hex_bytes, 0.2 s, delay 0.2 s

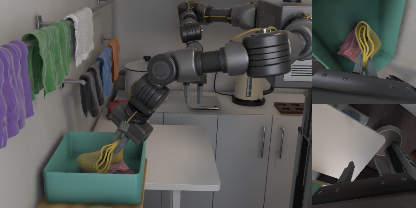R 163 515 1697, 0 95 -31, 78 19 59, 60. L -105 463 1078, -46 84 28, -72 -54 43, 10. Base. Camera 645, 0 30 95, 100 -1 0

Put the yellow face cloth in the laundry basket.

8008008008008008007587E17E281780B8087F9F43800800800
